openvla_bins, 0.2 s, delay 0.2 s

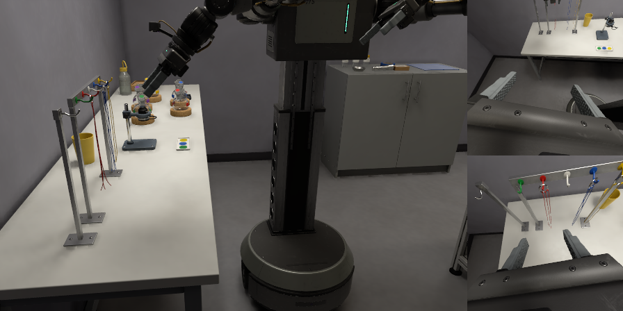R -225 -176 979, -66 74 12, -26 -37 89, 70. L 402 -345 1066, -73 69 -4, -13 -7 99, 110. Camera 1346, 0 -92 -38

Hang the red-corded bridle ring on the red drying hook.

128 128 128 128 128 128 163 128 128 128 128 128 128 255
